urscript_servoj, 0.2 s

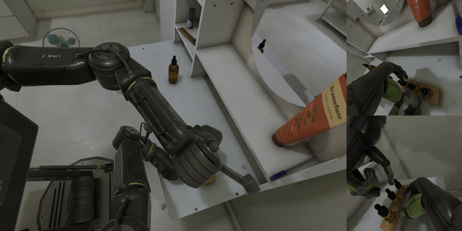R joints 89 0 -120 96 -144 108 26, 541 -25 45, 87 13 -48, 15 -99 0, 16, tips 15 25 124, 15 69 125, 6 43 74, -10 40 66, -22 39 59. L joints 92 -6 -89 60 57 -107 111, 571 -20 112, 0 1 -100, -63 -77 0, 29, tips 15 -25 124, 24 -68 125, 6 -69 125, -10 -40 66, -22 -39 60. Torso joints 279. Base. Camera 428 -161 594, 13 50 -86, 98 -19 4
servoj([1.5550, 0.0034, -2.0893, 1.6680, -2.5050, 1.8898, 0.4597]) # right
rq_move(212) # right
set_thumb([0.015, 0.025, 0.124]) # right
set_index([0.015, 0.069, 0.125]) # right
set_middle([0.006, 0.043, 0.074]) # right
set_ring([-0.010, 0.040, 0.066]) # right
set_little([-0.022, 0.039, 0.059]) # right
servoj([1.6095, -0.1016, -1.5585, 1.0466, 1.0002, -1.8687, 1.9308]) # left
rq_move(178) # left
set_thumb([0.015, -0.025, 0.124]) # left
set_index([0.024, -0.068, 0.125]) # left
set_middle([0.006, -0.069, 0.125]) # left
set_ring([-0.010, -0.040, 0.066]) # left
set_little([-0.022, -0.039, 0.060]) # left
set_torso([0.279])
set_base([0.000, 0.000, 0.0000])

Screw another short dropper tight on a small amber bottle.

servoj([1.5554, -0.0043, -2.0976, 1.6134, -2.5132, 1.8470, 0.4299]) # right
rq_move(213) # right
set_index([0.015, 0.067, 0.125]) # right
set_middle([0.006, 0.043, 0.073]) # right
servoj([1.5878, -0.0959, -1.5649, 1.0633, 0.9851, -1.8573, 1.9522]) # left
rq_move(177) # left
set_index([0.024, -0.069, 0.125]) # left
set_middle([0.006, -0.070, 0.125]) # left
set_little([-0.021, -0.039, 0.059]) # left
set_base([0.000, 0.000, -0.0002])
